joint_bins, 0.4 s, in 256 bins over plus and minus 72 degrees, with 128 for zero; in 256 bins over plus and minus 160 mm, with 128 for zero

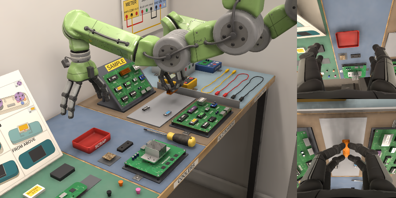R joints -15 0 36 63 138 122 -34, 505 -83 75, 1 0 -100, -99 -13 -1, 4, tips 18 -9 146, 18 11 145, -18 11 146, -18 -12 146. L joints 16 2 53 50 132 132 -155, 530 330 150, 0 0 -100, 0 -100 0, 126, tips 18 74 147, 18 -74 147, -18 -74 147, -18 74 147. Torso joints 834. Base. Camera -306 954 647, 61 -67 -43, -75 -66 -3

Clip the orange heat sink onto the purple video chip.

115 99 136 153 123 135 136 0 128 128 128 128 128 128 128 128 128 128 128 128 128 128 128 128 128 128 128 255 128 128 128 128 128 128 128 128 128 128 128 128 128 128 128 128
